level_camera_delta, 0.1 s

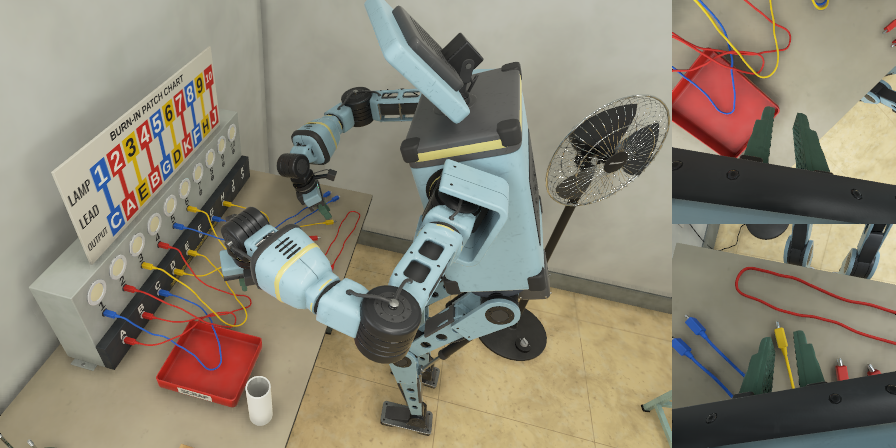R 21 960 1127, 48 87 9, 18 0 -98, 22. L -144 808 695, -5 97 23, 96 -2 26, 22. Base. Camera 1016, 3 67 74, 100 -5 0

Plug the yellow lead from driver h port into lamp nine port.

R506502498500500500500 L500501500 B500500500
